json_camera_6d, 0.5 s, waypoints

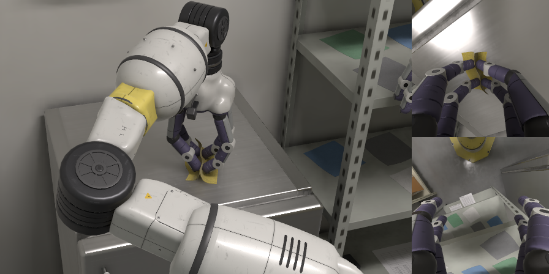R 571 -84 1500, -3 83 55, -100 -5 1, 202, tips 29 -117 235, 29 116 235, -29 116 235, -29 -116 235. L -16 46 1539, -3 83 55, -98 -15 16, 0, tips 29 0 232, 29 -26 233, -29 -10 235, -29 14 234. Camera 1768, 3 -83 -55
{"right": {"position": [0.571, -0.084, 1.500], "rotation": [-0.032, 0.549, -0.835, -0.999, -0.045, 0.009], "gripper": 0.202, "thumb": [0.029, -0.117, 0.235], "index": [0.029, 0.116, 0.235], "middle": [-0.029, 0.116, 0.235], "ring": [-0.029, -0.116, 0.235]}, "left": {"position": [-0.016, 0.046, 1.539], "rotation": [-0.213, 0.532, -0.820, -0.976, -0.145, 0.160], "gripper": 0.000, "thumb": [0.029, 0.000, 0.232], "index": [0.029, -0.026, 0.233], "middle": [-0.029, -0.010, 0.235], "ring": [-0.029, 0.014, 0.234]}}

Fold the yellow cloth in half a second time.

{"right": {"position": [0.571, -0.084, 1.500], "rotation": [-0.032, 0.549, -0.835, -0.999, -0.046, 0.008], "gripper": 0.202, "thumb": [0.029, -0.117, 0.235], "index": [0.029, 0.116, 0.235], "middle": [-0.029, 0.116, 0.235], "ring": [-0.029, -0.116, 0.235]}, "left": {"position": [-0.013, 0.005, 1.525], "rotation": [-0.386, 0.527, -0.757, -0.916, -0.319, 0.244], "gripper": 0.000, "thumb": [0.029, -0.008, 0.228], "index": [0.029, -0.014, 0.229], "middle": [-0.029, 0.010, 0.226], "ring": [-0.029, -0.004, 0.226]}}
